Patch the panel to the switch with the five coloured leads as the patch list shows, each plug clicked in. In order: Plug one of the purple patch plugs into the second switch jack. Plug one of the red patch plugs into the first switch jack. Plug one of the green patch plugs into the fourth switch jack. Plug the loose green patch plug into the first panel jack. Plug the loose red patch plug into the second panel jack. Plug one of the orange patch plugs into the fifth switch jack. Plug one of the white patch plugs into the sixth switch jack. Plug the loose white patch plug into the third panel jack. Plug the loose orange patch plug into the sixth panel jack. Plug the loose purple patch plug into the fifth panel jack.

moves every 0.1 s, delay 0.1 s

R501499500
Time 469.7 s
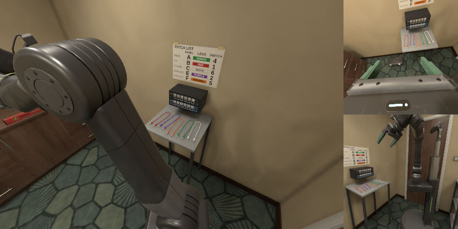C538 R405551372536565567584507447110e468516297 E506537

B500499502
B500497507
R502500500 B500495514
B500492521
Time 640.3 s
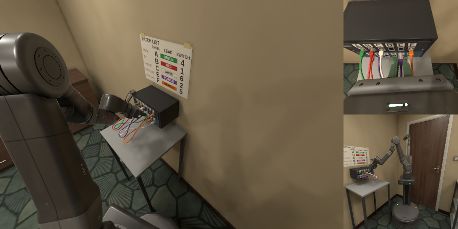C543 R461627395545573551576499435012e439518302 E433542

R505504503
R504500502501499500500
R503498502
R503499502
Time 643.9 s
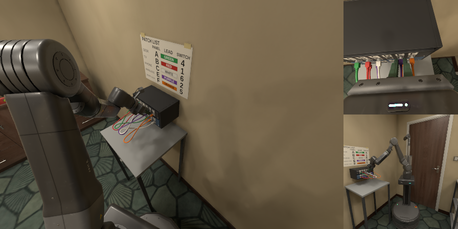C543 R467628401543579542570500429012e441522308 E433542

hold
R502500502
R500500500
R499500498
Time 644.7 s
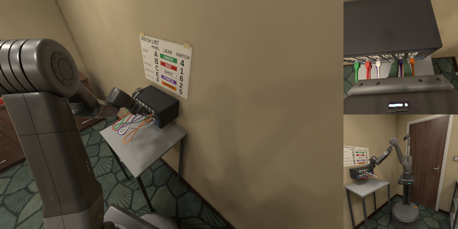C543 R466628400544579543570500429012e440521307 E433542

R499499498
hold
R499499498
hold
R500499499
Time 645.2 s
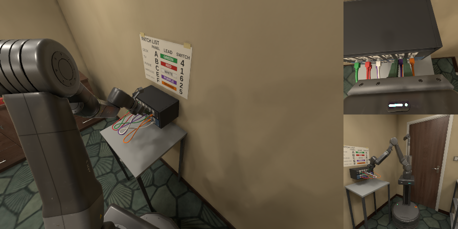C543 R467628401544579543570500429012e440521307 E433542

hold
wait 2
R499499499500500500510
R499499499500500500509
hold
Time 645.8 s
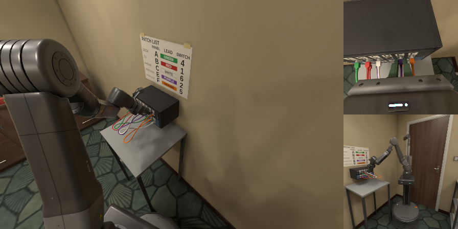C543 R467628401544579543570500429012e440522307 E433542

hold
R499499498
R497497496
R494493493500500500503
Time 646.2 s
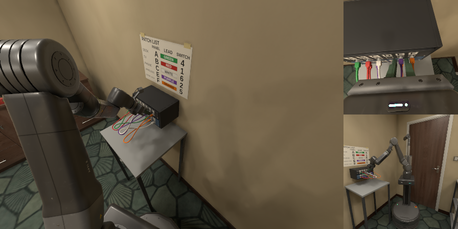C543 R466628400544579543570500429021e440521307 E433542

R492486491
R491481489500500500529
R488479486
R484478483
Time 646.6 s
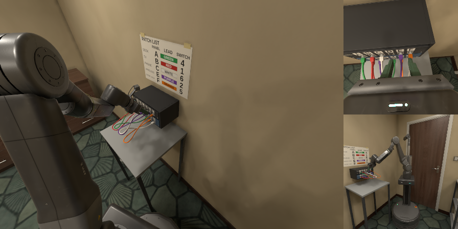C543 R462622397544579543570500429049e439519302 E433542

R481478479
R479479477
R479481478
R481484481
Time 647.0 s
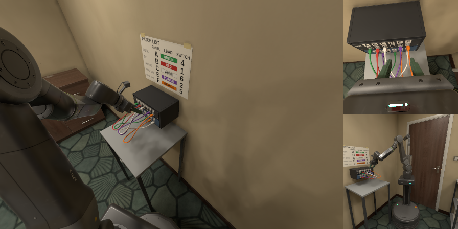C543 R454613388544579543570500429050e437514291 E433542

R487489486
R492494491
R496497496
hold
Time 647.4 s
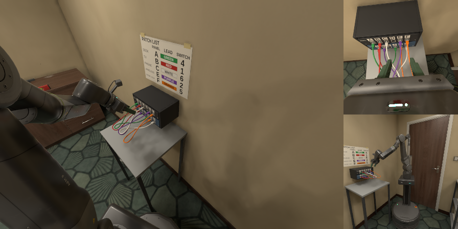C543 R449609383544579543570500429050e436511284 E433542

hold
hold
hold
R500499498
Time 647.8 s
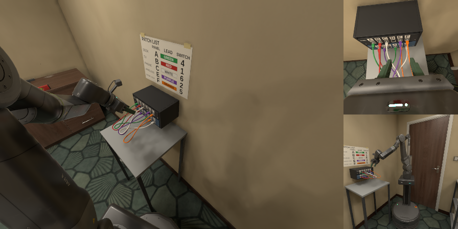C543 R449608383544579543570500429050e436511284 E433542

hold
hold
hold
hold
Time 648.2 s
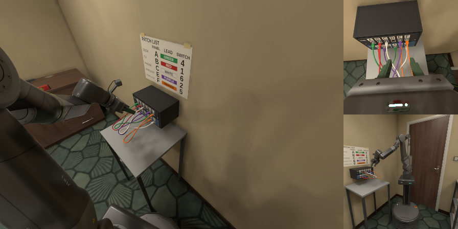C543 R449608383544579543570500429050e436511284 E433542

done
